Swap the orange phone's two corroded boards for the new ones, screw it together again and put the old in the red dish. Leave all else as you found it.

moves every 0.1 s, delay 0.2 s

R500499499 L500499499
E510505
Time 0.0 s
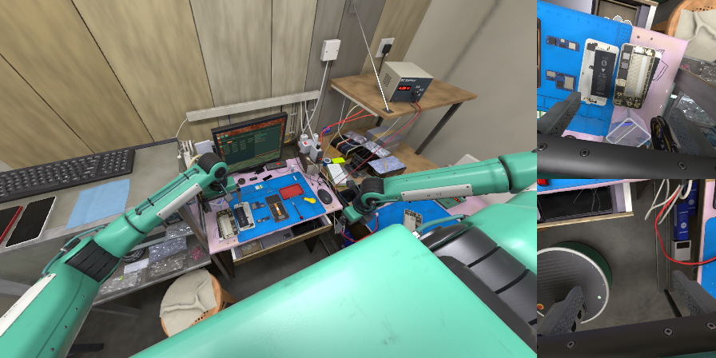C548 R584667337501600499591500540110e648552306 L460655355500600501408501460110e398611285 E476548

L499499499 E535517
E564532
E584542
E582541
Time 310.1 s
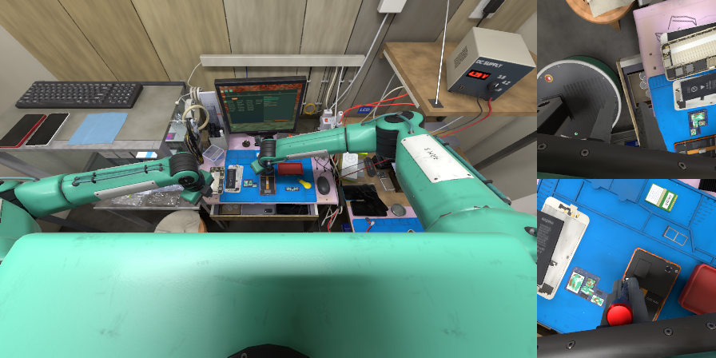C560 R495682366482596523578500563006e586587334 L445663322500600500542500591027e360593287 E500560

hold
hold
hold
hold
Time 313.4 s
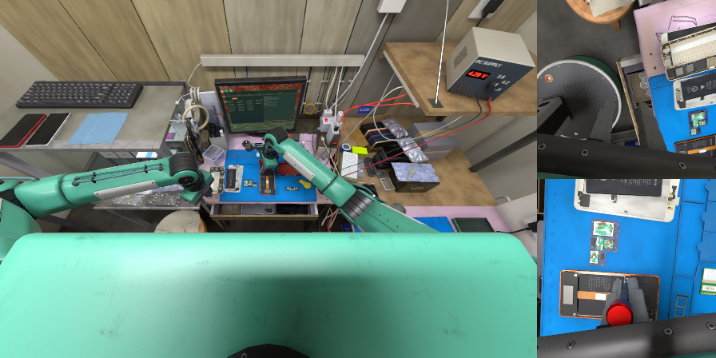C560 R495681366472596498482496598006e575636300 L445662322500600500542500591027e360593288 E500560

hold
hold
hold
R501502498
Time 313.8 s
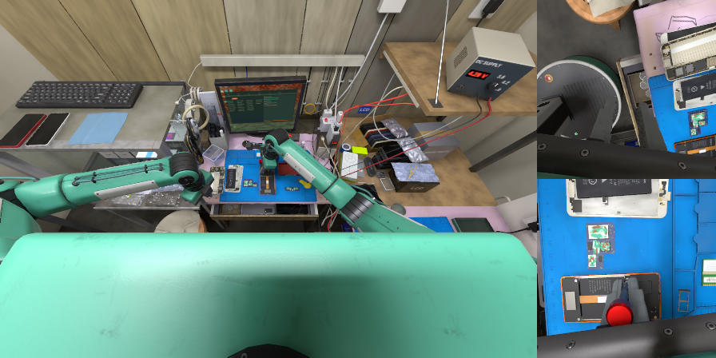C560 R495681366471596498484497599006e575636300 L445663322500600500542500591027e360593287 E500560

R500499498499500499500
R500498498500490499500
R500498498501477499500
R501498499501461499500
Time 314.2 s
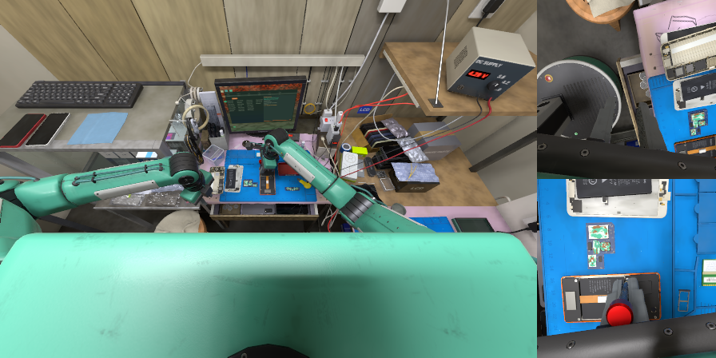C560 R495681366472596497483497598006e575635301 L445663322500600500542500591027e360593287 E500560

R501498499501449499500
R501498499501443498500
R501499499501442498500e481476525
R501498499501443499500
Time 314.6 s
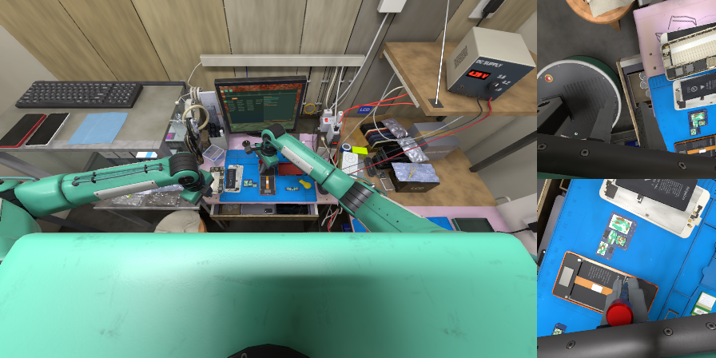C560 R495681366479596483429497570006e572626312 L445662322500600500542500591027e360592287 E500560

R501498499502443499500
R502498499502443499500
R501499499501442499500
R501499499501443499500
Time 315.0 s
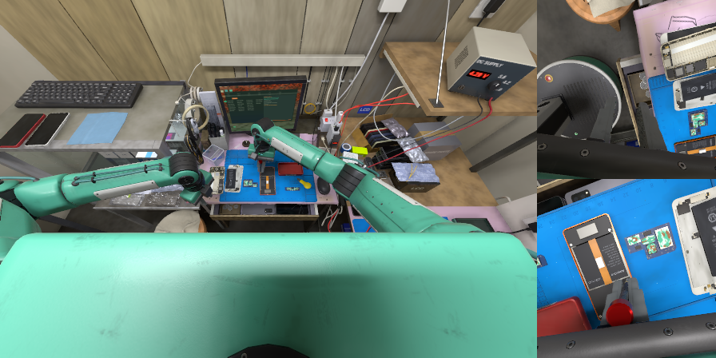C560 R495681366500597476400499494006e565617320 L445662322500600500542500591027e360592287 E500560

R500499499502443499500e490487508
R501499499502443499500
R501499499501443499500
R501499500501443499500
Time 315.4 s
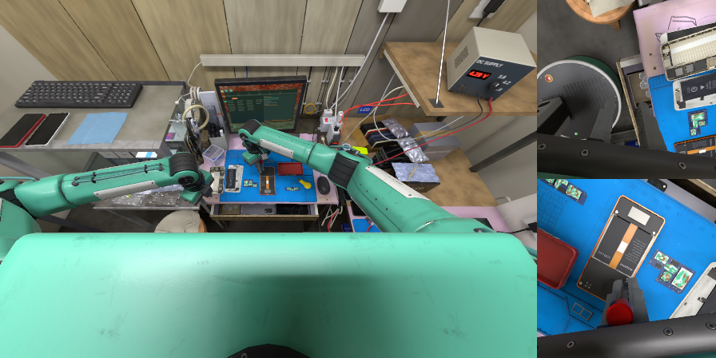C560 R495681366520597486439501421006e562611324 L445663322500600500542500591027e360593287 E500560

R501499500501443499500
R501499499501443499500e514489507
R501499498501443499500
R501499499501443499500
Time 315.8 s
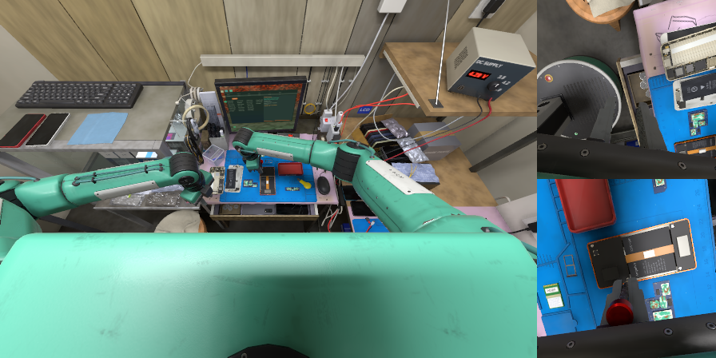C560 R495681366525597507519503402006e567605328 L445663322500600500542500591027e360593287 E500560

R501498499501442499500
R501499500501443499500
R501499499501444499500
R501499499501443499500
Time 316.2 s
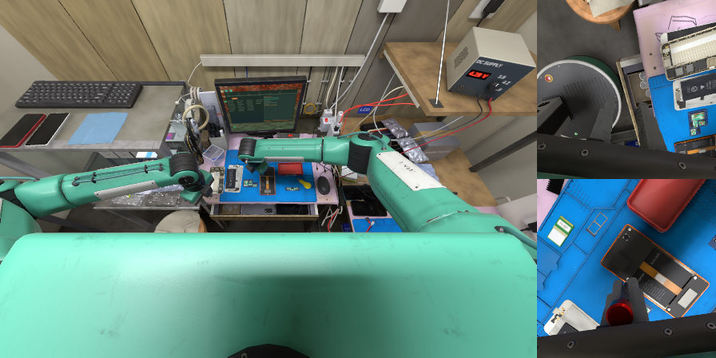C560 R495681366512596525586503449006e576598331 L445663322500600500542500591027e360593287 E500560

R501499499501444499500
R501500499501450499500
R501500499501458499500
R501501499501469499500
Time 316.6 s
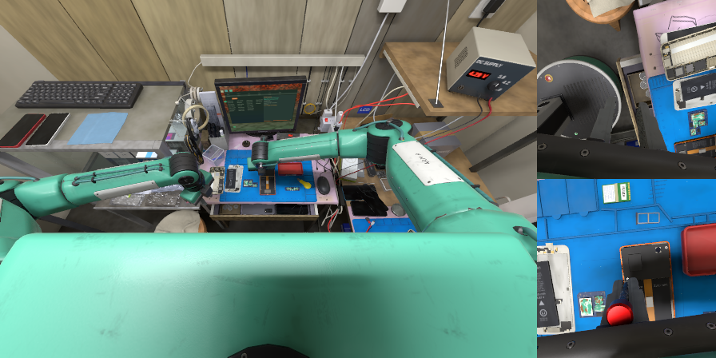C560 R495681366491596527596501528006e584590333 L445663322500600500542500591027e360593287 E500560

R501501500501479500500
R501501499501489500500
hold
hold
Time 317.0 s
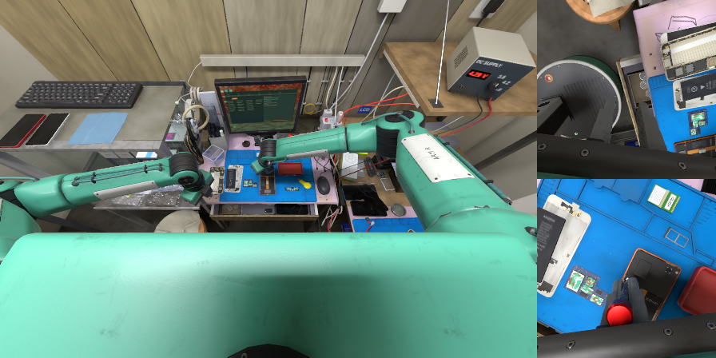C560 R495681366481596523577500564006e587587334 L445663322500600500542500591027e360593287 E500560

R500500499
R500498499
R500500499
R501501499
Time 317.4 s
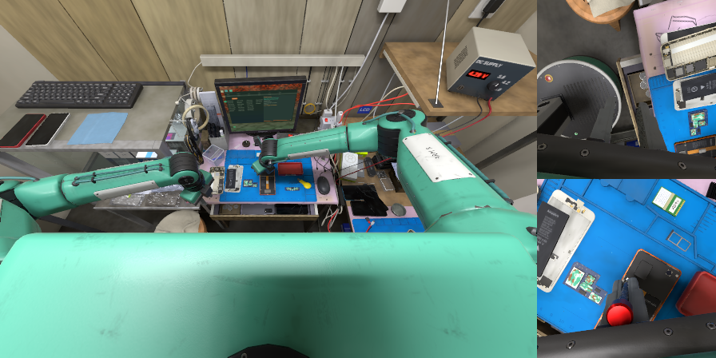C560 R495681366481596523576500565006e586586334 L445663322500600500542500591027e360593287 E500560

hold
hold
R501502499
R501502499499503500500
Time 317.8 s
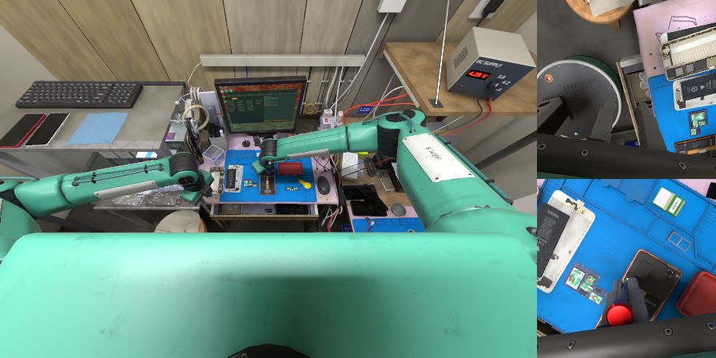C560 R495681366481595523576500565006e586587334 L445663322500600500542500591027e360593287 E500560

R502503499499514500500
R502505499499528500500
R502506499499543501500e488523494
R502505499498554501500e483527492
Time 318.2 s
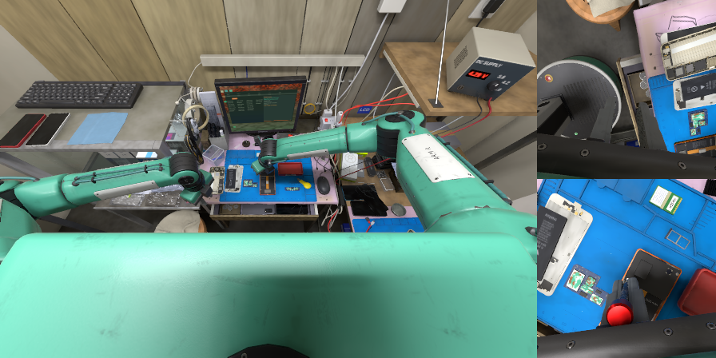C560 R495682366484596525584500554006e585589333 L445663322500600500542500591027e360593287 E500560

R502505499498560501500
R502505499498560501500
R502505499498560502500
R502505499498561502500
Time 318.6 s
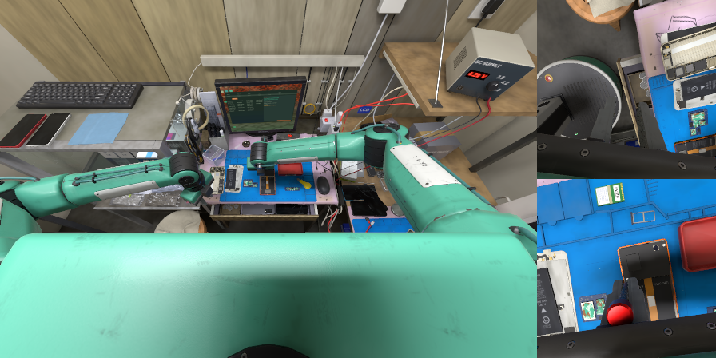C560 R495682366504596528598502480006e577598331 L445663322500600500542500591027e360593287 E500560

R502505499499561501500
R502505498499561501500
R503505498499560502500e480520489
R503505498499560502500e484519489
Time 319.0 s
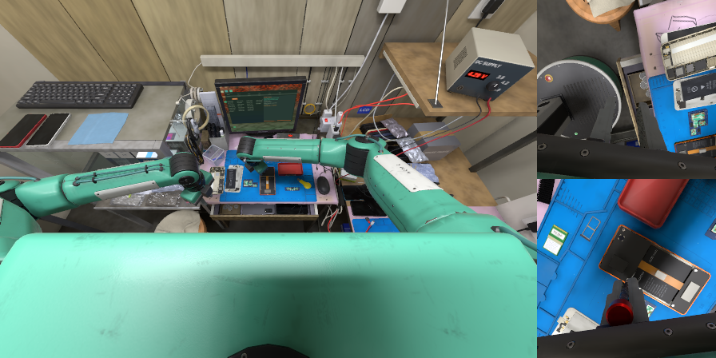C560 R495682367523596514546502411006e567605328 L445663322500600500542500591027e360593288 E500560

R503505498498562502500e486516490
R502505498498561501500e490514490
R502505498499561501500e496515490
R502505498499561501500e502516489
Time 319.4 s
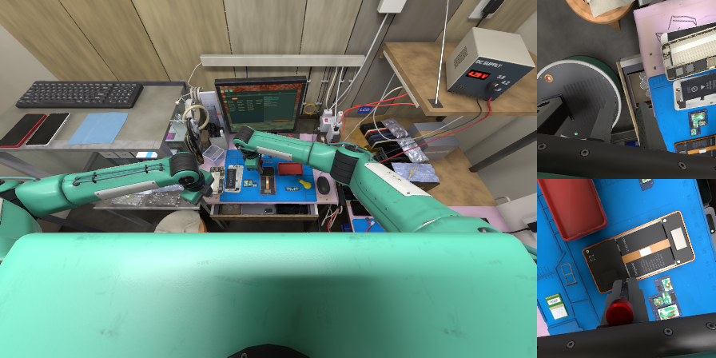C560 R495681366523597491462501408006e561611324 L445663322500600500542500591027e360593287 E500560

R502505498499561501500e506517487
R502505498499561501500
R502505497499561501500
R502505498499561502500
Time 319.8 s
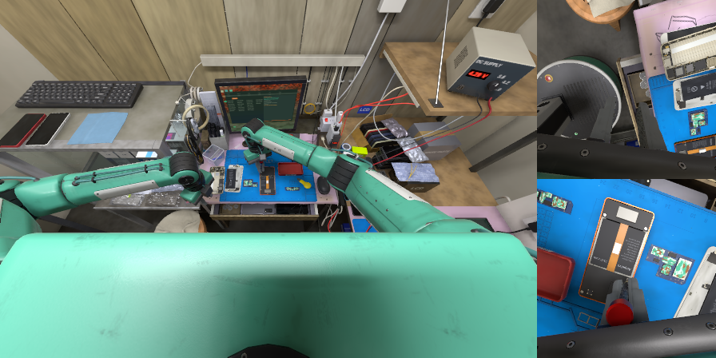C560 R495681366506597476405499470006e564618320 L445662322500600500542500591027e360593287 E500560

R502505498498560501500
R502505498498560501500e514526473
R502505498498561501500e512529469
R502505498498558501500e508527469
